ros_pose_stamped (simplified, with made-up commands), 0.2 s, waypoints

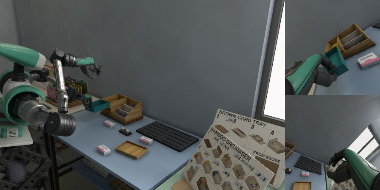R 400 -268 1255, 50 0 -87, 87 1 50, 18, tips 15 30 124, 24 63 125, 7 63 125, -10 41 66, -21 39 59. L 511 190 887, 25 11 -96, -86 -43 -27, 3, tips 15 -36 124, 24 -53 125, 6 -55 125, -10 -43 56, -22 -42 51. Base. Camera -57 -1499 1605, 49 81 -33, 86 -51 1
right_pose: {position: {x: 0.3995, y: -0.2678, z: 1.2548}, orientation: {x: 0.681, y: 0.685, z: 0.182, w: 0.184}}
right_gripper: {position: 0.0182}
right_thumb: {thumb_x: 0.0150, thumb_y: 0.0302, thumb_z: 0.1243}
right_index: {index_x: 0.0235, index_y: 0.0635, index_z: 0.1250}
right_middle: {middle_x: 0.0067, middle_y: 0.0633, middle_z: 0.1254}
right_ring: {ring_x: -0.0098, ring_y: 0.0405, ring_z: 0.0657}
right_little: {little_x: -0.0214, little_y: 0.0387, little_z: 0.0593}
left_pose: {position: {x: 0.5108, y: 0.1896, z: 0.8875}, orientation: {x: -0.841, y: 0.523, z: -0.077, w: 0.113}}
left_gripper: {position: 0.0027}
left_thumb: {thumb_x: 0.0152, thumb_y: -0.0360, thumb_z: 0.1238}
left_index: {index_x: 0.0241, index_y: -0.0530, index_z: 0.1255}
left_middle: {middle_x: 0.0060, middle_y: -0.0545, middle_z: 0.1252}
left_ring: {ring_x: -0.0100, ring_y: -0.0431, ring_z: 0.0556}
left_little: {little_x: -0.0220, little_y: -0.0424, little_z: 0.0508}
base: {forward: 0.0000, left: 0.0000, turn_left: 0.000}

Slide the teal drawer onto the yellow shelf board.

right_gripper: {position: 0.0184}
right_thumb: {thumb_x: 0.0153, thumb_y: 0.0309, thumb_z: 0.1244}
right_middle: {middle_x: 0.0067, middle_y: 0.0627, middle_z: 0.1254}
right_ring: {ring_x: -0.0098, ring_y: 0.0406, ring_z: 0.0655}
right_little: {little_x: -0.0212, little_y: 0.0386, little_z: 0.0593}
left_pose: {position: {x: 0.5150, y: 0.1883, z: 0.8871}, orientation: {x: -0.841, y: 0.523, z: -0.078, w: 0.114}}
left_gripper: {position: 0.0000}
left_thumb: {thumb_x: 0.0185, thumb_y: -0.0520, thumb_z: 0.1180}
left_index: {index_x: 0.0205, index_y: -0.0409, index_z: 0.1205}
left_middle: {middle_x: 0.0051, middle_y: -0.0462, middle_z: 0.1213}
left_ring: {ring_x: -0.0101, ring_y: -0.0434, ring_z: 0.0555}
left_little: {little_x: -0.0216, little_y: -0.0424, little_z: 0.0507}
base: {forward: 0.0001, left: 0.0000, turn_left: 0.000}
